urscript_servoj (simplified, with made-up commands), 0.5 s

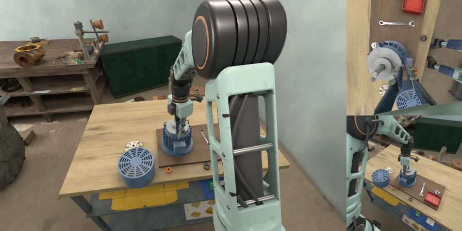R joints -8 26 -4 103 2 52 -112, 508 38 178, -1 -1 -100, -90 -43 1, 12. Torso joints 384. Base. Head -7 40. Camera 4 125 710, 76 -9 -65, -11 -99 0
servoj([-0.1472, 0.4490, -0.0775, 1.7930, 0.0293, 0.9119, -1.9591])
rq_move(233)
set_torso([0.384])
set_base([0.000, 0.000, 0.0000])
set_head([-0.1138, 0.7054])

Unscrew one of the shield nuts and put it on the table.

servoj([0.0027, 0.4504, 0.1098, 1.7960, -0.0655, 0.9110, -2.8416])
rq_move(205)
set_base([0.000, 0.000, 0.0001])
set_head([-0.1131, 0.7036])
